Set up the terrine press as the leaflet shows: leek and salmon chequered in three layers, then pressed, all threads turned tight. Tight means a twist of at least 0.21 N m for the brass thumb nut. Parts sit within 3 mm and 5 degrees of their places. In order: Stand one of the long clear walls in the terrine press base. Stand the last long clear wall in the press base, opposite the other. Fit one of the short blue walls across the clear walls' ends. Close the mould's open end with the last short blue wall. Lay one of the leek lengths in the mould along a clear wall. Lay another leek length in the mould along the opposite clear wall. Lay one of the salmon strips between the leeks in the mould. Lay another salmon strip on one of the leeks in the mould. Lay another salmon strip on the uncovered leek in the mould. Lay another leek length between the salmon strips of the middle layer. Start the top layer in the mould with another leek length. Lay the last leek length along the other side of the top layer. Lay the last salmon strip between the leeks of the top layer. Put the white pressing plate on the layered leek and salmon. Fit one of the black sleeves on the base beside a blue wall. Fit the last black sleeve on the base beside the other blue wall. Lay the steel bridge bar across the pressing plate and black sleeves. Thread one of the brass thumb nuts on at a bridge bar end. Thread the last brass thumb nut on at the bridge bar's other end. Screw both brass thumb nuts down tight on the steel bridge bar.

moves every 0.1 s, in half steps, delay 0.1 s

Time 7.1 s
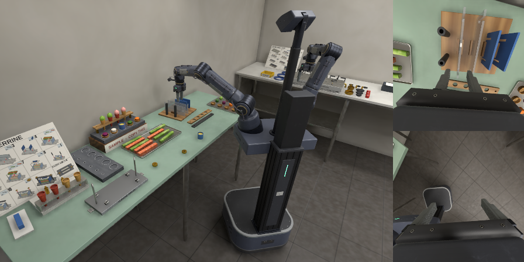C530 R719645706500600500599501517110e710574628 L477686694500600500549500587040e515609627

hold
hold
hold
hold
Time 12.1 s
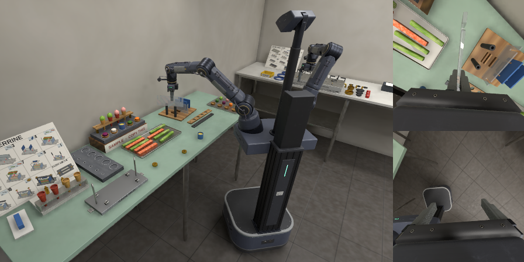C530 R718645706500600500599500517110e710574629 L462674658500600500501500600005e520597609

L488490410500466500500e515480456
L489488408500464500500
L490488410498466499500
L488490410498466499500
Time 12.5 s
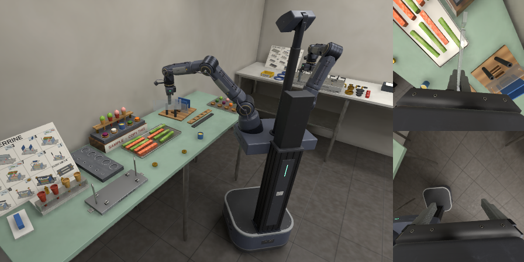C530 R718645706500600500599500517110e710574629 L459672639500600500474500597005e524592600

L488492410500466500500
L488490410500466500500
L490488410500466500500
L490490417500468500500
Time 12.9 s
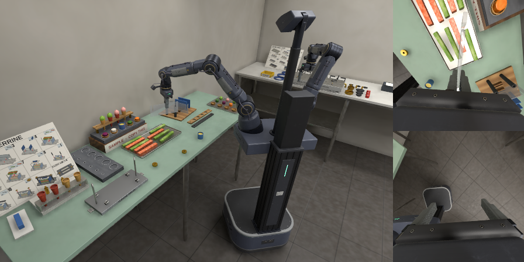C530 R718645706500600500599500517110e710574629 L456670620500600500450500587005e527589595

L490492423500472500500
L493494445500480500500
L497494463499486502500
L501496484
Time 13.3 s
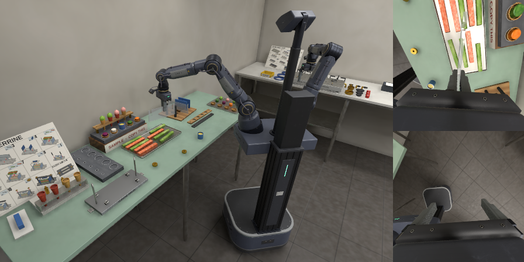C530 R718645706500600500599500517110e710574629 L454669607500600500436500577005e528588593

hold
hold
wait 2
B499502501
B494508504
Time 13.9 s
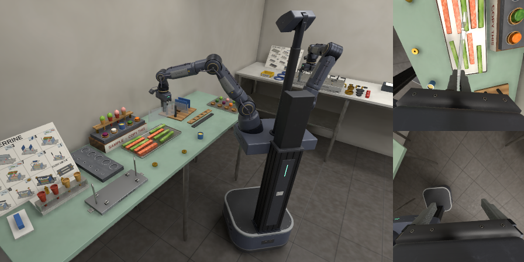C530 R718645706500600500599500517110e709574629 L454669607500600500436500577005e528588592

B487517510
B480526515
B475534519
B470541523
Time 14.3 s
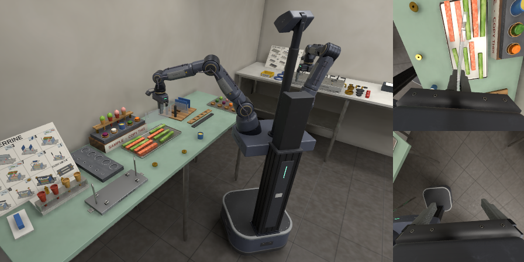C530 R707645701500600500598500520110e699574622 L447669592499600500434500575005e519588578

B465545527
B462548529
B460552530
B461551530
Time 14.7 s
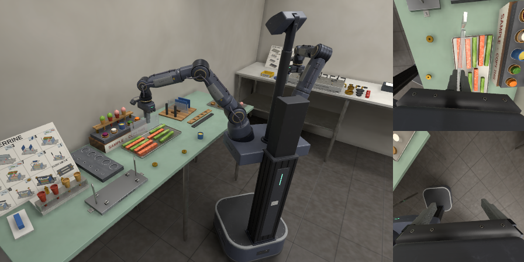C530 R680645687500600500596500528110e678574608 L430669557499600500428500569005e503588549

B461551530
B464547528
L504494501500500500500 B466544526
B472538522
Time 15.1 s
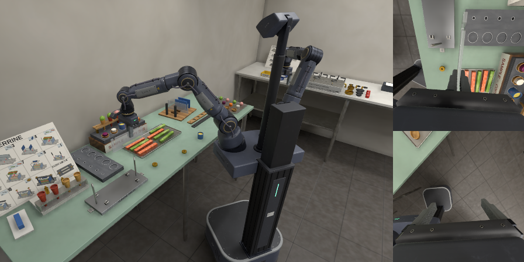C530 R653644670500600500593500537110e659574592 L415669519500600500422500562005e489588517

B476532518
B483523513
L506496502 B489515509
hold
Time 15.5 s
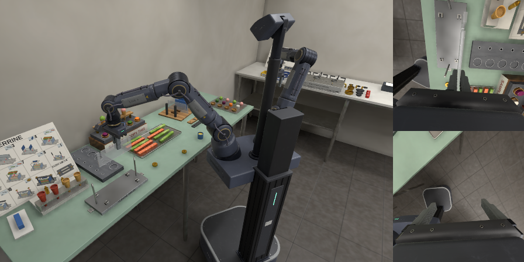C530 R639644659500600500591500541110e650574583 L409669496500600500419500558005e484588501

hold
hold
hold
hold
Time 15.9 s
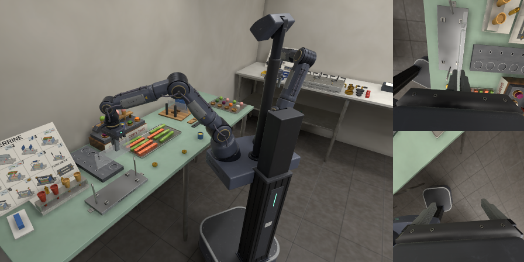C530 R638645660500600500591500542110e650574583 L409669495500600500418500558005e483588501

hold
hold
hold
L503510499
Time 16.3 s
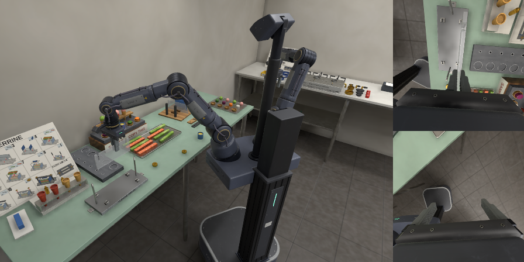C530 R638645659500600500591500542110e650574583 L408669495500600500418500558005e483588501

L503526499
L503548499
L504562499
L504552499
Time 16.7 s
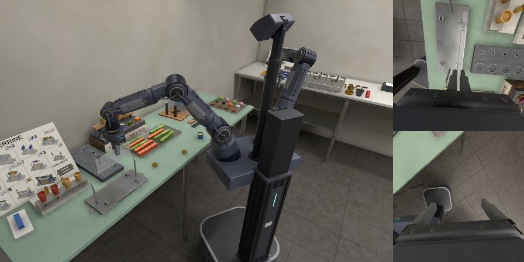C530 R638645659500600500591500542110e650574583 L409679495500600500418500558005e481591500

L504534499
L503516499
hold
hold
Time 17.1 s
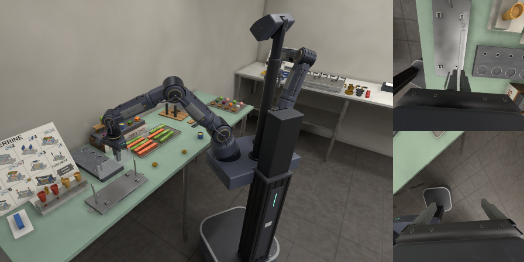C530 R638645659500600500591500542110e650574583 L409684495500600500418500558005e479592500

hold
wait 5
L500506494
L494518485501500498500
L487538477503500499500
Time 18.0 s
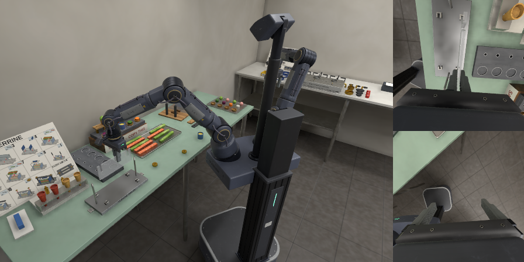C530 R638645659500600500591500542110e650574583 L408686494501600500419500558005e478594499

L481552468503500499500
L481554468
L485548474502500501500
L492534487
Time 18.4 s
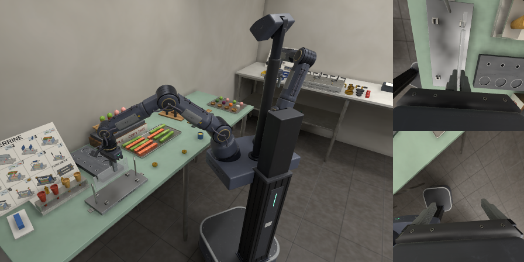C530 R638645659500600500591500542110e650574583 L404698488502600502419500558005e471602496

L498524493500500500500
L503514499
L503508499
L502506501
